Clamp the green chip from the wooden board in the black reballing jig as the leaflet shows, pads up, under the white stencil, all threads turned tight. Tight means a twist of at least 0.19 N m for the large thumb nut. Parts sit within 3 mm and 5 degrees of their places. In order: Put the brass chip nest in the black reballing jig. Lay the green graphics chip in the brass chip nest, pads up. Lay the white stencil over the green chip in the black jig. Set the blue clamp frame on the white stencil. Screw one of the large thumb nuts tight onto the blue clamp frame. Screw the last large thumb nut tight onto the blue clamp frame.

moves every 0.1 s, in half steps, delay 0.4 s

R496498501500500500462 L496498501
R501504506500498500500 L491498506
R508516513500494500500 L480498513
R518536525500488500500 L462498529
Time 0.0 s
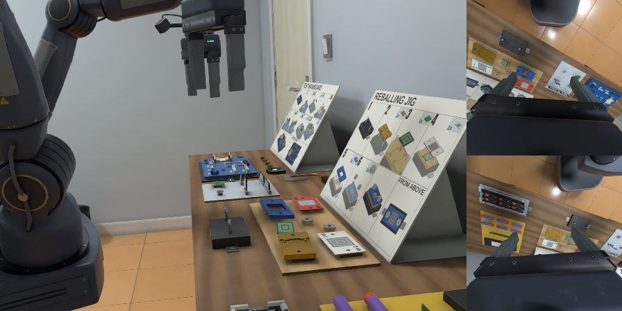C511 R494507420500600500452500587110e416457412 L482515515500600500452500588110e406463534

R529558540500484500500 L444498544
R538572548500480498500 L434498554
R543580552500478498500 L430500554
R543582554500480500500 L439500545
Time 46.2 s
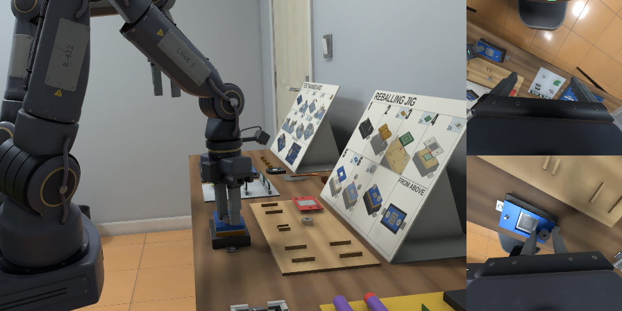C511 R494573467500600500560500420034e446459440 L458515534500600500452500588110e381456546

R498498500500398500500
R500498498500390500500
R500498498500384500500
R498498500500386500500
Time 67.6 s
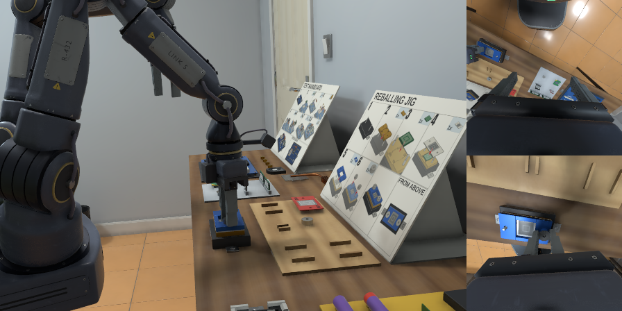C511 R494574467500600500535500406022e441459455 L458515534500600500452500588110e381456546

hold
hold
hold
R498496498500496500500e495500509
R498490498500480500500e490498512
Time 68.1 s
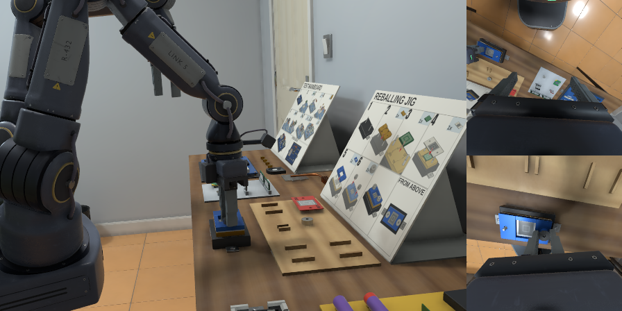C511 R494574467500600500534500406029e441459455 L458515534500600500452500588110e381456546

R500480500500456500500e485496507
R502470502500426500500e489494482
R511468506500402500506
R527478514500394500500
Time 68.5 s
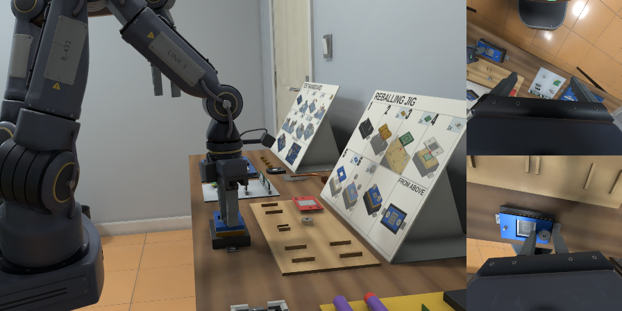C511 R494573467500600500537500407033e440459456 L458515534500600500452500588110e381456546

R542492519500394500500
R555500527500392500500
R564502530500392500500
R566504532502394500500
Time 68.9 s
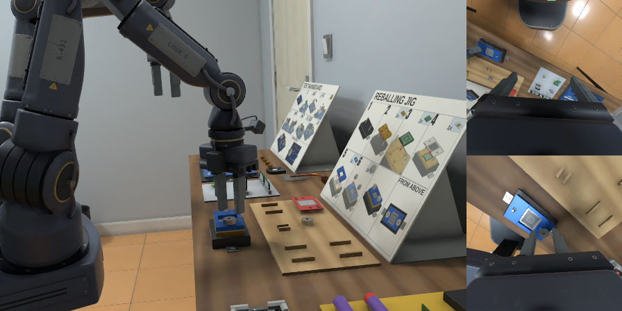C511 R496568468500600500583500444033e439458452 L458514534500600500452500588110e381457546

R566504534502392500500
R564504532502392500500
R564504532502394498500
R564504530500394498500
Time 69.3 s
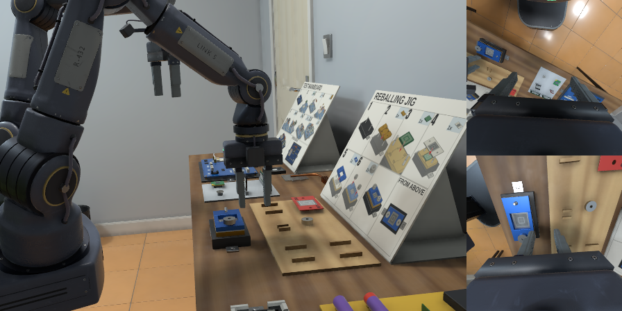C511 R509568474499600499598501521039e449461452 L458515534500600500452500588110e381457546

R558504529500392500500
R549510524502394500500
R537516518502392500500
R520522511500394498500
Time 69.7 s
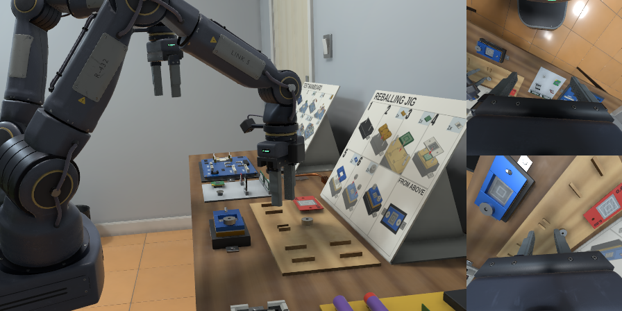C511 R522569480500600500560500580039e461468453 L458515534500600500452500588110e381457546

R507524505500400498500
R500518502500420500500
R498510500500446500500
R498504498502474500500
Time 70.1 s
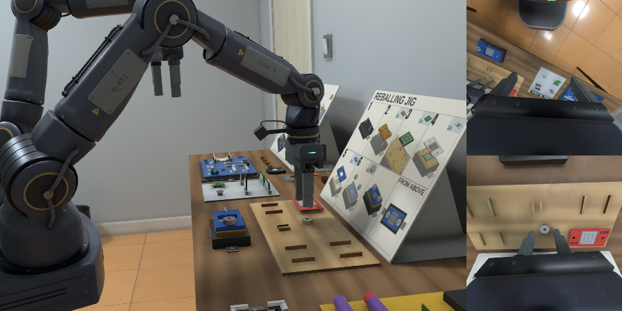C511 R534572486499600500473500596039e472477452 L458515534500600500452500588110e381457546

R498500500502492500500
R498498500
hold
hold
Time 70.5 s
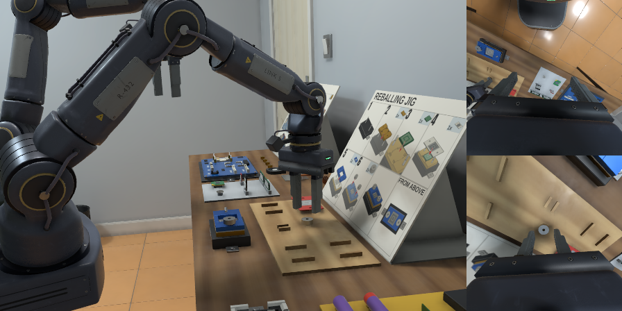C511 R534576486499600500428500570039e476480450 L458515534500600500452500588110e381457546

R498506498
R498516498
R498524498
R500526498
R500520500
